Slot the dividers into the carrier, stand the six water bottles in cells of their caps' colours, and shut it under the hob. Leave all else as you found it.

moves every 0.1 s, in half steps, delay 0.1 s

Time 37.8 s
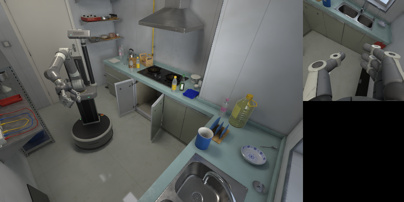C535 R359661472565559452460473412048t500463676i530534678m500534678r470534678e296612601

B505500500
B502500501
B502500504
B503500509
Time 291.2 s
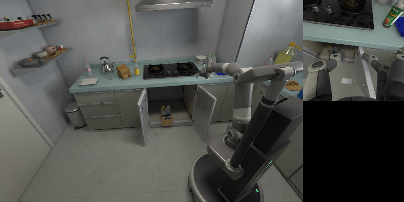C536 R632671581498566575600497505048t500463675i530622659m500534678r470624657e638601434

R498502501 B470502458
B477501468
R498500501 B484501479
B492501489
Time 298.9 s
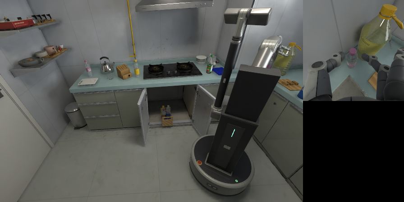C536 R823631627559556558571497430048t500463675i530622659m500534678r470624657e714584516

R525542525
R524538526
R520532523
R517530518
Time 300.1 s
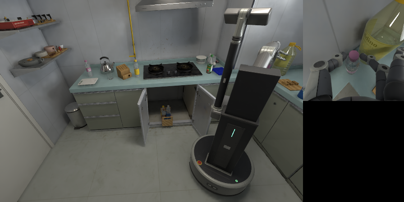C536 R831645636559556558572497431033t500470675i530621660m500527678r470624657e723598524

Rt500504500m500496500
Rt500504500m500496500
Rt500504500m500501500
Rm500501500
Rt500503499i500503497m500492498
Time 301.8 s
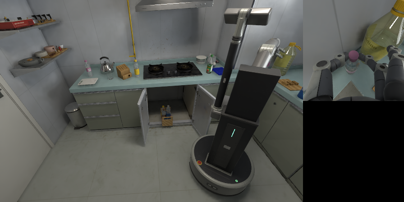C536 R824636636558555559573497431023t500476675i530600674m500522677r470600674e716590522

R418458500498496501500i500496501r500499500e451448477
R405460498498496501500e445444471
R399464495498496501500e436446472
R388470496498494501500i500499501r500498501
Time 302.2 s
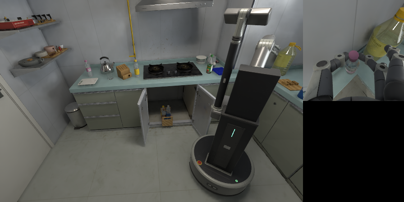C536 R806628636556556561575497433023t500476675i530595676m500522677r470598675e703578516

R381474495498492501500
R379474492498492501500
R380474489499492503500
R379476485497492504500
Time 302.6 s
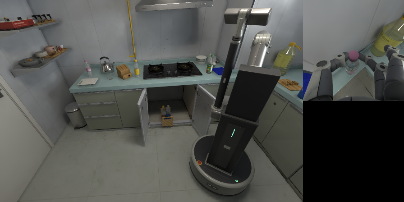C536 R779622635553557563578497438023t500476675i530595676m500522677r470596676e688568507

R379476485497490502500
R378474483497488502500
R379474480497488502500
R381472479497488502500
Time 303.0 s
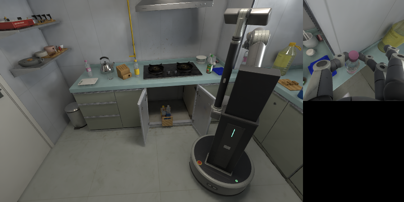C536 R752617631547558567583497444023t500476675i530594676m500522677r470596676e677561495

R383472478497486502500
R382470477497484502500
R381468475497484502500
R382466474495482503500
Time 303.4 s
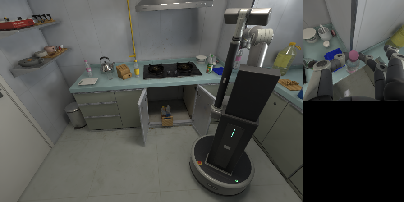C536 R726611626539560570589497454023t500476675i530594676m500522677r470596676e672558481

R382466474495482503500
R384466473496480500500
R382464474496480500500
R384464473495478503500
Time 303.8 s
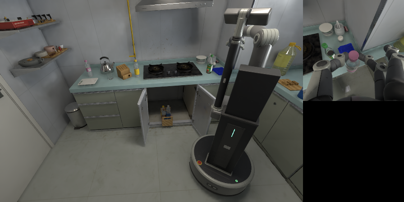C536 R700605620529562573594496467023t500476675i530594676m500522677r470596676e670557470

R386464472495478503500
R388464471497478502500
R392464471496478500500
R402468472496480500500
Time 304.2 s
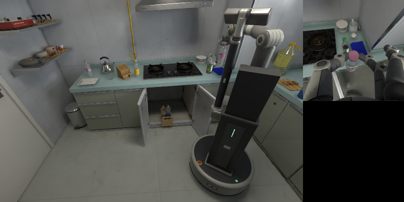C536 R674597613516564575598496482023t500476675i530594676m500522677r470596676e669556462

R411470476497482502500
R422474479497484502500
R436478480496486500500
R453484485498490501500
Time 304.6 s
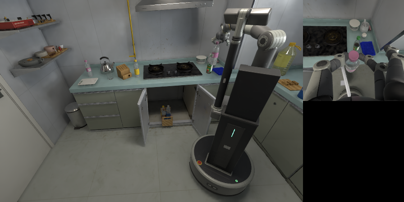C536 R657592608507566574600496494023t500476675i530594676m500522677r470596676e669557460

R466488489500494500500
R477490492500494500500
R485492494
R494496497498498501500
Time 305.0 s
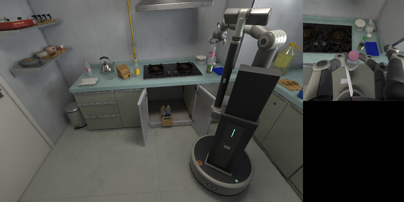C536 R648589606502567574600496500023t500476675i530594676m500522677r470596676e669557459

hold
hold
R501496497
R501496497
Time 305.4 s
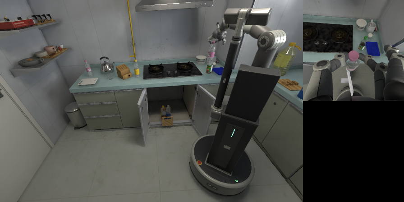C536 R647590606502568574600496501023t500476675i530594676m500522677r470596676e669557459

R501504497
R502514499e502518499
R502526499e502534499
R499538498e500540500
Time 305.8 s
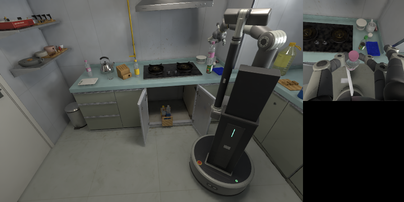C536 R648592605502568574600496501023t500476675i530594676m500522677r470596676e669560459

R499546498e501540497
R499546498e501540497
R502540499e499540498
R502534499e499540498
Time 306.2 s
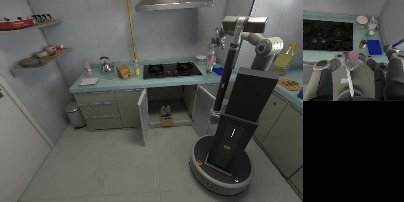C536 R647603606502568574600496501023t500476675i530594676m500522677r470596676e669569459

R501534497e502540499
R499536498e502540499
R499538498e499540498
R499538498e499540498
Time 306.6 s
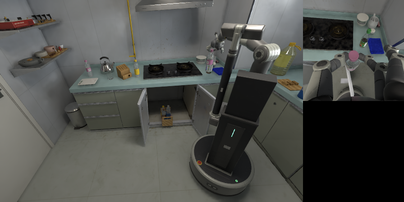C536 R647612605502568574600496501023t500476675i530594676m500522677r470596676e669578459

R502536499e500540500
R502536499e502540499
R499536498e502540499
R499536498e499540498
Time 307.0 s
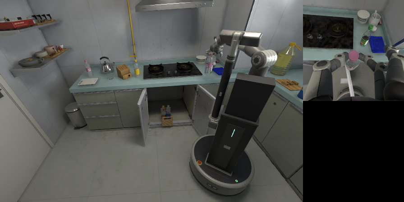C536 R647621606502568574600496501023t500476675i530594676m500522677r470596676e669587459

R501534497e499540498
R502530499e500540500
R499520498e501538502
R499510498e500522500
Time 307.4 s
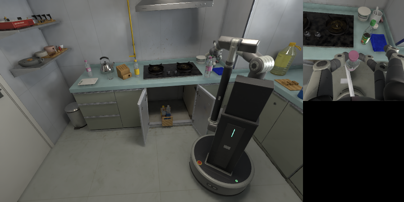C536 R647628605502567574600496501023t500476675i530594676m500522677r470596676e669594459

hold
hold
hold
hold
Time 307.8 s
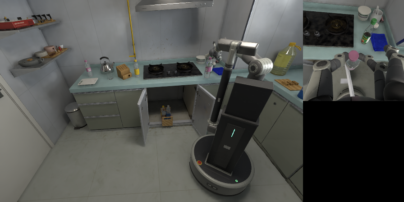C536 R647630605502568574600496501023t500476675i530594676m500522677r470596676e669597459

hold
R496502497
R491508496500498500500
R483514494499494498500
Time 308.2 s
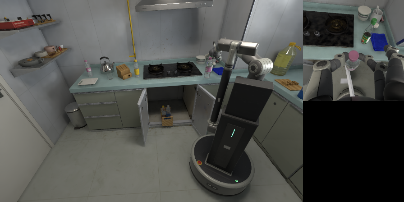C536 R647630605502568574600496501023t500476675i530594676m500522677r470596676e669597459

R476520490497492499500
R466532489496492500500
R456542486496488500500
R445554480493484499500
